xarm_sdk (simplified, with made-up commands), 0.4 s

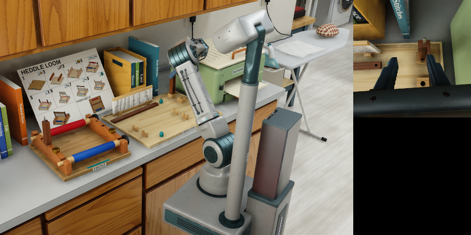R 559 -442 150, 61 -9 -79, -15 -99 -1, 45. Base. Camera -546 1293 1017, 47 -75 -47, -83 -55 5
arm.set_servo_cartesian([559.5, -442.3, 149.8, -179.5, -38.1, -9.0])
arm.set_gripper_position(350)
base.move(0.0, 0.0, 0.0)

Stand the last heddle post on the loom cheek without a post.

arm.set_servo_cartesian([554.3, -462.6, 140.7, -180.1, -38.2, -11.4])
